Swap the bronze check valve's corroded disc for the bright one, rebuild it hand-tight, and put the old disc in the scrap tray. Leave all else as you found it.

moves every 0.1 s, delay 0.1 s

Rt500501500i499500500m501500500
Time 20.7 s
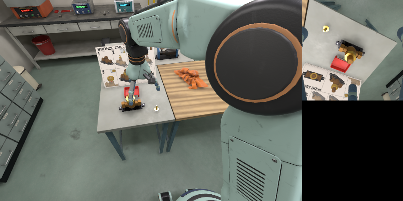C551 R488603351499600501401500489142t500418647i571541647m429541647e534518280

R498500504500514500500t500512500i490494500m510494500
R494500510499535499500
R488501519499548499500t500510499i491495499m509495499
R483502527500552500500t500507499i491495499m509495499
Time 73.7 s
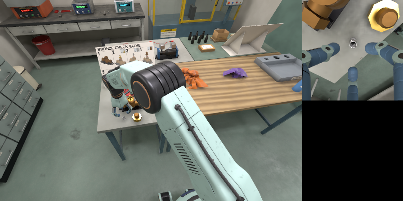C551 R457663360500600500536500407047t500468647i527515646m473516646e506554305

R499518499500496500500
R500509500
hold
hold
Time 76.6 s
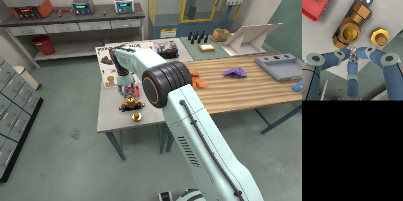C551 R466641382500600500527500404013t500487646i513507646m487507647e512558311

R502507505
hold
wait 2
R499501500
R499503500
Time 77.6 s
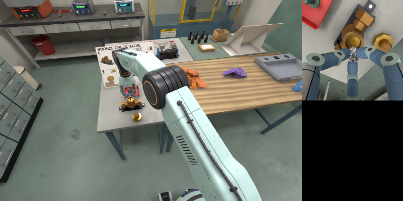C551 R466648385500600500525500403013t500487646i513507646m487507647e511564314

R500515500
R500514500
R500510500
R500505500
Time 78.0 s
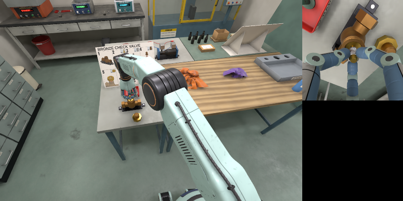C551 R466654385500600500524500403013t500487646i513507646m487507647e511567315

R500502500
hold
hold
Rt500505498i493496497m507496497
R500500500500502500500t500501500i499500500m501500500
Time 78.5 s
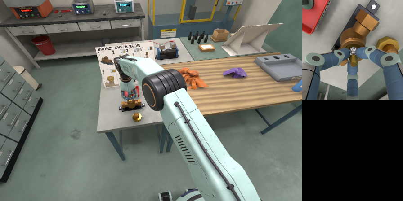C551 R466655385500600500524500403013t500487646i513507646m487507646e511567315

Rt500498500i502501500m498501500
R500499500500502500500t500496500i503502500m497502500
R500496500t500489499i509505499m491505499
R500491500500499500500t500477499i519511499m481511499
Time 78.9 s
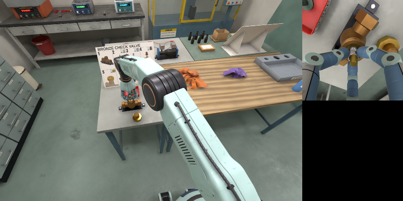C551 R466655385500600500522500402018t500484647i515509647m485509647e511567315

R500483500t500480500i516509500m484509500
R501477499500499500500t500488500
R504479492500499500500
R508485482500498500500
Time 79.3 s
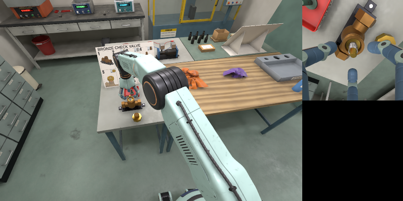C551 R467648384500600500523500403057t500463646i532518646m468518647e511563313

R513495470
R517506462500498500500
R518519461
R516529466499499499500
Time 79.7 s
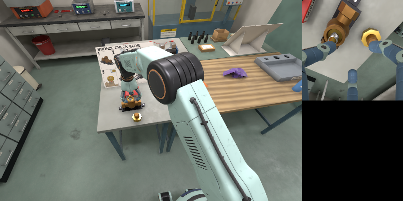C551 R472646373499600501525501403060t500462646i533519646m467519647e516548307

R510533477499498499500
R505532488
R503526495500499500500
R502518498500499500500
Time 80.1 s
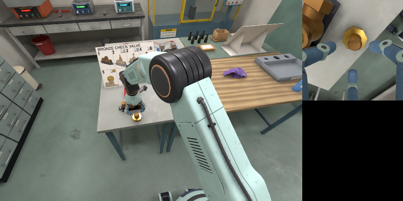C551 R477659362500600500527500404060t500462646i533519646m467519647e516545305

R501509499500499500500
hold
hold
hold
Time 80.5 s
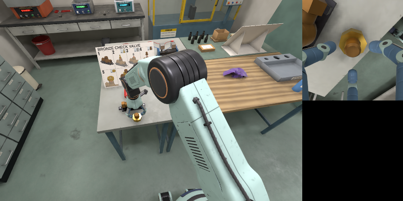C551 R477664362500600500529500404060t500462646i533519646m467519647e516547306

R500509501t500511500i490495500m510494500
R500518501
R500518500t500511500i490494500m511494500
R500512500t500511500i490494500m511494500
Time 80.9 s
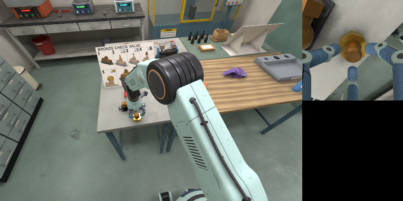C551 R477669362500600500529500404041t500472646i525515647m475514647e515550307

R500506500t500503499i496497498m505498498
Rt500511496i485491493m515491493
Rt500518490i476487485m524486484
Rt500518492i478488488m522487487
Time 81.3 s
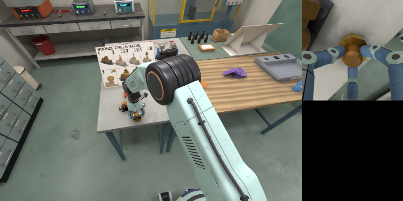C551 R477671362500600500529500404026t500479645i519510645m482510646e514552308

Rt500516492
hold
hold
R500489500i479489488
R500477500
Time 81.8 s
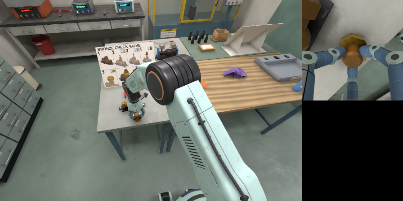C551 R477671362500600500529500404026t500479645i519510645m482510645e514552308

R499464502500501500500
R498453505t500518491i475488486m524486485
R495447511500501500500t500521489i473486483m527484482
R491450518t500523487i470484480m530483479
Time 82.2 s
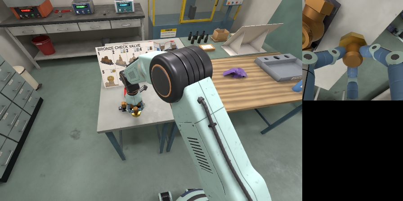C551 R477654363500600500528500404026t500479645i518510645m482510645e517544304

R487457528500501500500
R484466536
R483480538499501500500
R485493534500502500500
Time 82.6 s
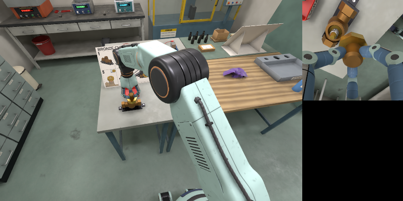C551 R471637376500600500526500404025t500480645i518510645m482510645e516546306

R489503523
R495507511
R498505504
hold
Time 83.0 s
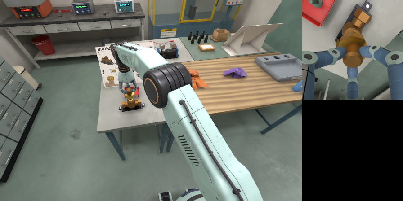C551 R467639385500600500525500403025t500480645i518510645m482510645e512560312

hold
hold
R500500499
R500501499
R500505500
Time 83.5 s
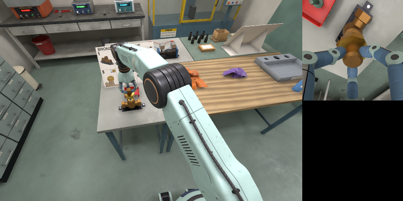C551 R467639384500600500525500403025t500480645i518510645m482510645e512560312

R500510500
R500512499
R501512499
R501511500
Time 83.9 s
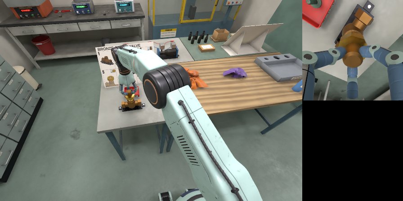C551 R467643384500600500525500403025t500480645i518510645m482510645e512561313

R500511500
R500512500
R500512500
R500507500
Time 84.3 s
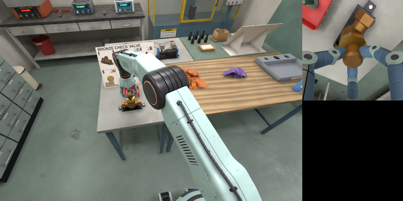C551 R467649385500600500525500403025t500480645i518510645m482510645e511564314

R500504499
R500502500
hold
hold
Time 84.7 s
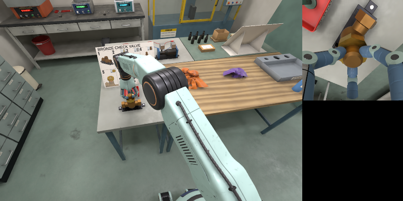C551 R467651385500600500525500403025t500480645i518510645m482510645e511564314

R500501500500501500500t500517492i476488486m524487486
R500501499500502500500t500506497i491496496m509495496
R500501499500503500500t500499500i501500500m499500500
R500501500t500497500i503501500m497501500
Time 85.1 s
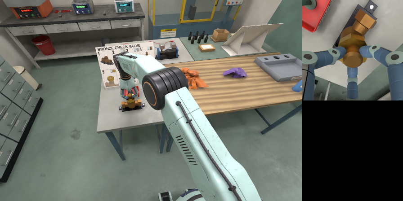C551 R467651385500600500523500403026t500479645i518510645m482510645e511564314

R500500501500502500500t500496500i504502500m496502500
Rt500481501i516510501m484510501
R500501501t500480502i518511501m482511501
R500503501500501500500t500485501i513508501m486508500
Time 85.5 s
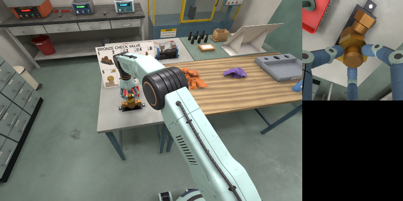C551 R467651385500600500521500402050t500467646i528516646m472516646e511565314

R500507500i506504500m494504500
R500511500t500498500
R500511500
R500508500
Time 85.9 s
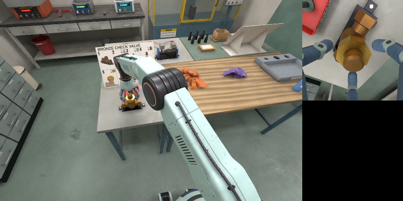C551 R467655385500600500520500402071t500457646i538522646m462522647e511567315

R500504500
hold
hold
hold
R500500500500501500500t500512500i490494500m510494500
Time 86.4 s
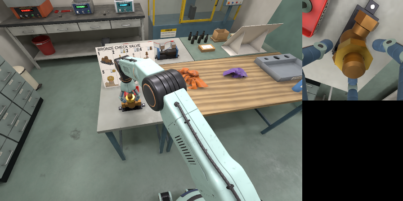C551 R467656385500600500520500402071t500457647i538522646m462522647e511567315

R501500500500502500500
R501500500500503500500t500512500i490494500m510494500
R500500500500504500500t500505498i494497498m507496498
R500500500500509500500t500518493i479488491m523487490
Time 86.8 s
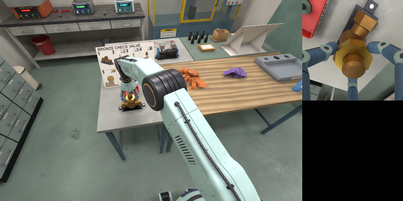C551 R467656385500600500516500401054t500466647i530517647m469518647e511567315

R500500499500517500500t500529487i465480480m536479479
R500500500500532500500t500532484i462479476m538477475
R501499500500545500500t500531485m538478477
R501499500500550500500m537479477
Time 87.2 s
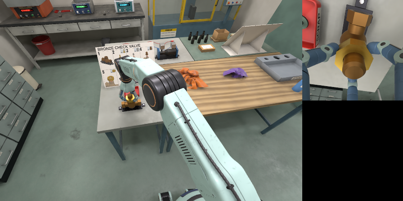C551 R467656385500600500480500402051t500468646i529517646m471517646e511567315

R500499499500552499500
R500499499500552499500i463478477
R500499499500552500500
R499499500500552500500
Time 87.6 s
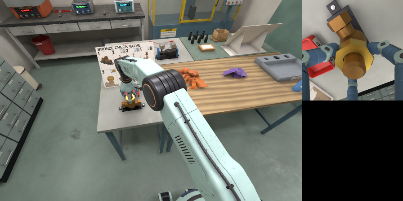C551 R467657385500600500417500445051t500468646i529517646m471517646e511567315

R499499500500552499500
R499499500501552499500
R499499500501552499500
R499499500500551500500
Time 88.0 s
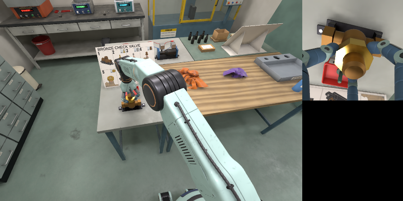C551 R467657385500600500404500529051t500467646i530516646m471517646e511567315

R499499501500552500500
R499499501501552499500
R499499501501551499500
R499499501500552499500
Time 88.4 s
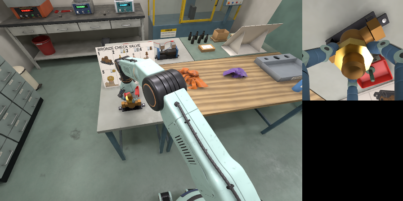C551 R467657384500600500453500588051t500467646i530516646m471516646e511567315

R499499501500552500500
R499499502501552499500
R500499502501553499500
R500499502500552499500
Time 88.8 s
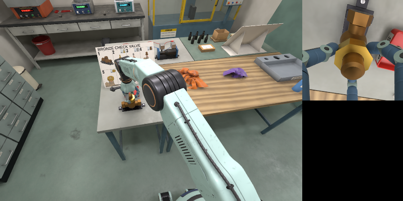C551 R467657384500600500530500596051t500467646i529516645m471516646e511567315

R500499502500552500500
R500499502501552499500
R500499502501551499500
R501499502500552499500
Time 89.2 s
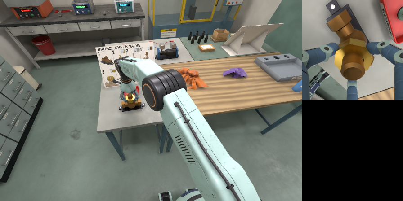C551 R467657384500600500583500555051t500467646i529516645m470516646e511567315

R501499501500552500500
R501499501500551500500
R501499501500552499500
R501499501500553499500
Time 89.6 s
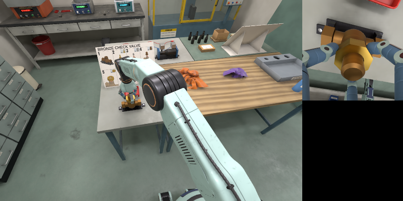C551 R467657384499600500598501480051t500467646i529516645m471516646e511567315

R501499501500548499500
R501499501500530499500
R501498500500510500500
hold
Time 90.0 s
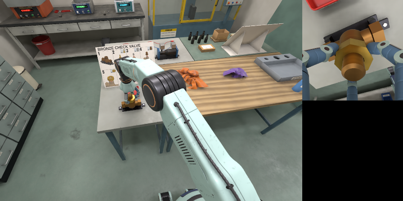C551 R467657385500600500572500431051t500467645i529516645m471516646e511568315

Rm538481478
Rt500524490i471483485m530485485
Rt500508498i489494497m511494497
R501499500500498500500t500499500i501500500m499500500
R501499500500497500500t500497500i502501500m498501500
R501499500500495500500t500496500i504502500m497502500
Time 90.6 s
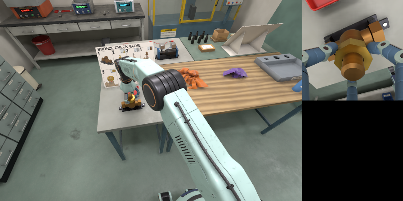C551 R467657385500600500573500432055t500465646i530517646m468516646e511567315

R500499500500487500500t500494500i505503500m496504500
R500500500500476500500m496505500
R500500500499462500500m498503500
R500500500499453500500
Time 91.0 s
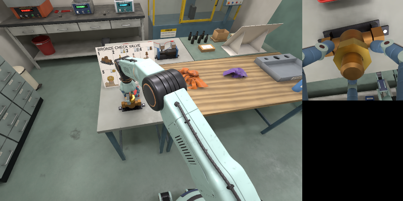C551 R467657385500600500589500454066t500459646i535520646m464521646e511567315

R500501500500448500500t500500501i501501501
R500501500500447501500
R500500500500448501500
R500499500500448500500
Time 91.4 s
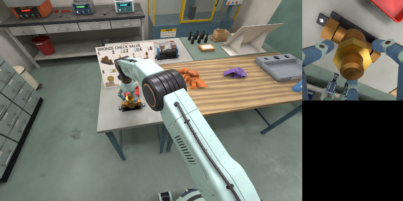C551 R467657385500600500595500530067t500458647i536521647m464521646e511567315

R500500500500448500500
R500500500499448500500
R500500500499447500500
R500500500500448501500
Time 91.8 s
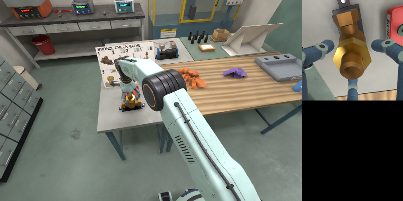C551 R467657385500600500546500589067t500459647i536521647m464521646e511567315

R500500500500448501500
R500500500499448500500
R500500500499448500500
R500500500500448500500
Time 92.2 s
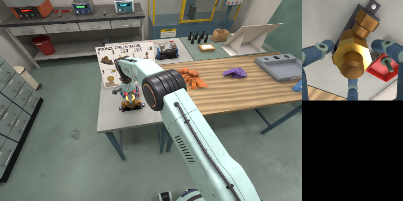C551 R467657385500600500459500591067t500459647i536521647m464521646e511567315

R500500500500448500500
R500500500500448501500
R500500500499447501500
R500500500500448500500
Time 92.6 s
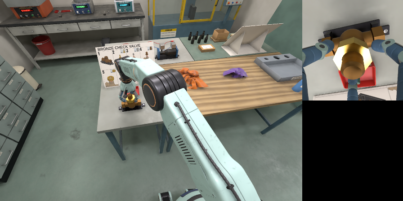C551 R467657385500600500410500544067t500459647i536521647m464521646e511567315

R500500500500447500500
R500500500500447500500
R500500501500448500500
R500500500500447500500
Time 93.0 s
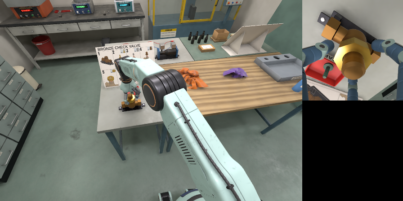C551 R467657385500600500410500457067t500459647i536521647m464521646e511567315

R500500500499448500500
R500500500499447500500
R500500500500448501500
R500500500500447501500
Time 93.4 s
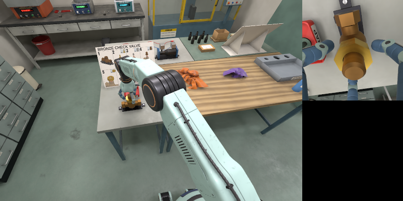C551 R467657385500600500458500409067t500459647i536521647m464521646e511568315

R500500500500447500500
R500500500500452500500
R500500500500470500500
hold
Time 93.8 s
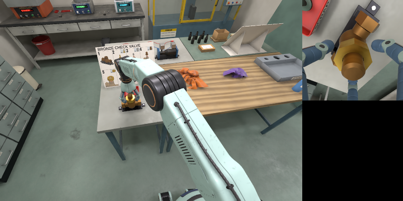C551 R467657385500600500531500405067t500459647i536521647m464521646e511567315

hold
R500500500500500500500
hold
Rt500506500i495497500m505497500
R500500500500501500500t500513500i489494500m510494500
R500500500500502500500i489494500
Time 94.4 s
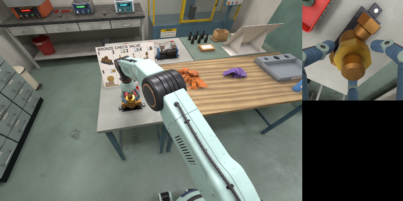C551 R467657385500600500533500405062t500462647i534520647m466520646e511567315

R500500500500503500500t500506500i499499500m499500500
R500500500500504500500t500507497i491495496m509494497
R500500500500509500500t500520492i475485488m525485489
R500500500500517500500t500531485i462478477m538477478
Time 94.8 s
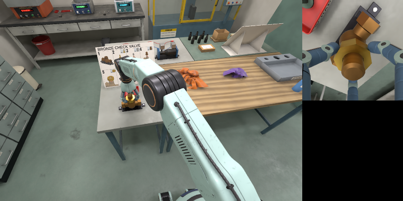C551 R467657385500600500527500404054t500467647i531518647m469519647e511567315

R500500500500532500500t500534483i460477474m540476475
R500499500500546500500
R500499500500552500500i460477475m538475476
R500499500500554500500t500532484
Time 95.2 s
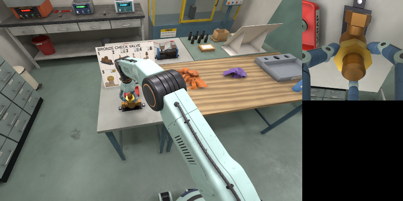C551 R467657385500600500464500407051t500469646i530517646m471519646e511567315

R499499500500553499500
R499499500500553499500
R499499500501554499500
R499499500501553500500
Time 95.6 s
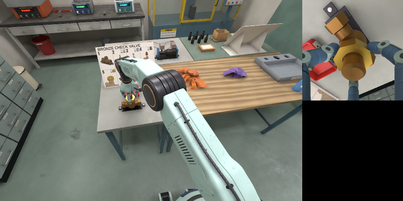C551 R467657385500600500408500461051t500468646i530517646m471519646e511567315

R499499501500553500500
R499499501500554499500i459478475m536474476
R499499501500554499500
R500499501501553500500
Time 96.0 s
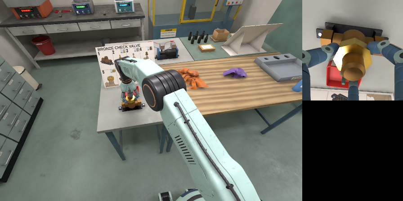C551 R467657384500600500405500530051t500468646i530516646m471518646e511568315

R500499501501553500500
R500499501500553499500
R500499501500554499500
R500499501500554499500
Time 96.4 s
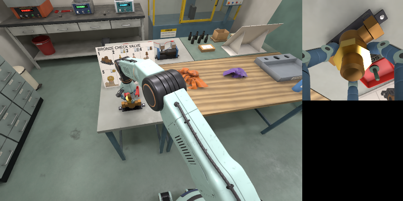C551 R467657384500600500455500589051t500468646i529517646m471518646e511567315

R501499501500553500500
R501499501500552500500t500534483i461479476
R501499501500553499500
R501499501500554499500
